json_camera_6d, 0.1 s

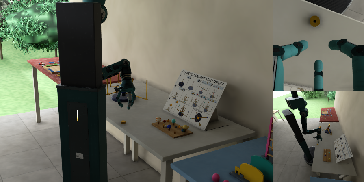R -56 87 2097, -1 96 28, -30 -27 91, 47, tips 0 -32 153, 28 16 152, -28 16 153. Base. Camera 769, 0 -96 -28
{"arm": {"position": [-0.056, 0.087, 2.097], "rotation": [-0.953, 0.080, -0.293, -0.304, -0.270, 0.914], "gripper": 0.047, "thumb": [0.000, -0.032, 0.153], "index": [0.028, 0.016, 0.152], "middle": [-0.028, 0.016, 0.153]}, "base": [0.000, 0.000, 0.000]}

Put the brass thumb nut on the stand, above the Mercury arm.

{"arm": {"position": [-0.072, 0.119, 2.075], "rotation": [-0.997, 0.017, -0.082, -0.083, -0.274, 0.958], "gripper": 0.047, "thumb": [0.000, -0.032, 0.152], "index": [0.028, 0.016, 0.152], "middle": [-0.028, 0.016, 0.152]}, "base": [0.000, 0.000, -0.001]}
